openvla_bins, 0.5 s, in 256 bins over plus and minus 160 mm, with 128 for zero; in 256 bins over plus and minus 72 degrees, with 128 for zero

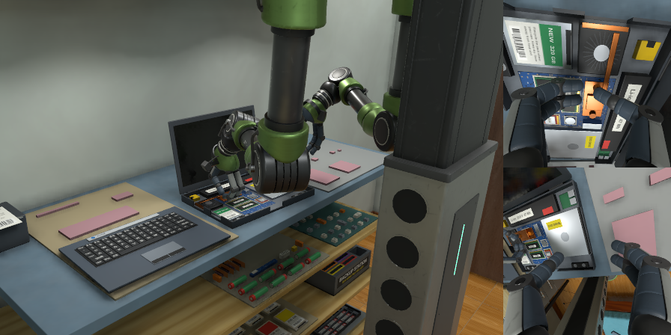R 154 -64 1477, -31 91 27, 78 9 62, 70, tips 0 -44 146, 12 43 147, -12 43 147. L -76 83 1364, -2 93 37, -68 -29 67, 14, tips 0 17 132, 12 -13 130, -12 -14 131. Base. Camera 1441, 2 -93 -36

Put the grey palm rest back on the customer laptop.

73 150 74 126 124 125 142 128 128 128 128 128 128 128 128 128 107 114 94 128 107 114 128 128 139 131 128 106 137 128 107 137 128 128 128
